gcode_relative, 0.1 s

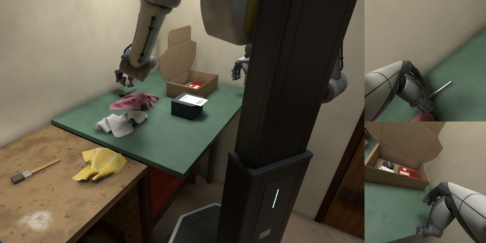R 421 -290 913, 0 0 -100, 100 1 0, 63, tips 12 11 134, 25 90 135, 7 90 135, -11 91 132. L 725 233 843, 0 0 -100, -85 -53 0, 8, tips 17 -33 122, 18 -69 124, 7 -47 80, -11 -43 72. Base. Camera -532 507 1350, 78 -38 -50, -43 -90 3

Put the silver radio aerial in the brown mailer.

T1 G91 G1 X0.0 Y0.0 Z0.0 A0.0 B0.0 C0.0 S62.9
T2 G91 G1 X-0.1 Y0.2 Z-2.0 A0.0 B0.0 C0.2 S8.0
